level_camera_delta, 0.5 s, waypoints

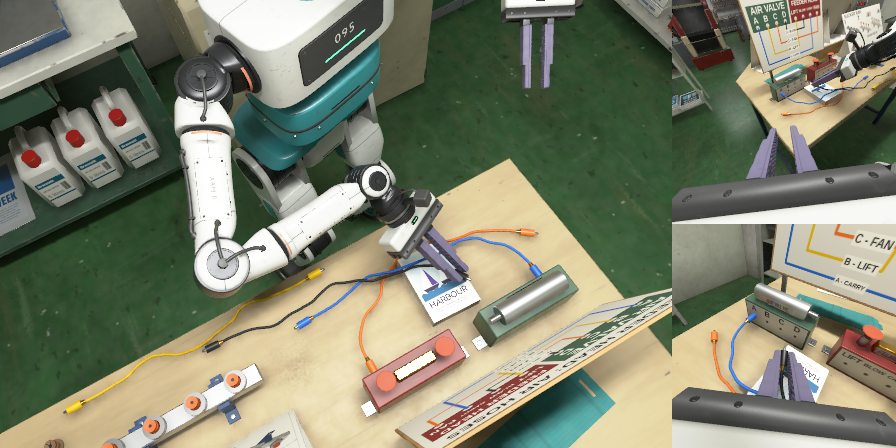R 163 1063 385, 64 63 -44, -57 1 -82, 13. L 330 937 729, -1 55 -83, -100 1 1, 24. Base. Camera 1136, -6 91 42, 100 7 0

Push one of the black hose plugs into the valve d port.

R527517480500542501487 L500500500500500500500 B500500500
